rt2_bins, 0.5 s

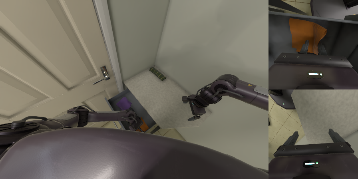R 379 -312 953, 0 0 -100, 100 9 0, 110. L 272 11 687, 5 -5 -100, -71 71 -7, 32. Base. Head 9 57. Camera 124 8 1530, 53 8 -84, 15 -99 0

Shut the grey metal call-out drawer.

0 128 128 128 128 128 128 0 125 130 140 127 127 128 181 128 128 128 128 128
